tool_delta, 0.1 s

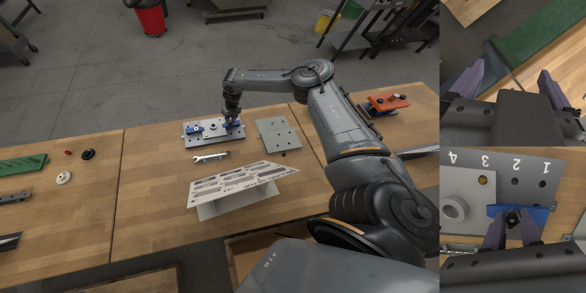R 61 694 519, 0 100 0, 89 0 46, 27. L -457 658 -261, -34 94 6, -81 -32 50, 94. Base. Head -41 63. Camera 778, 0 89 45, 100 0 0

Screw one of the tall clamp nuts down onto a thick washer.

R500500500500500471485 L500500500 B500500500 E501500
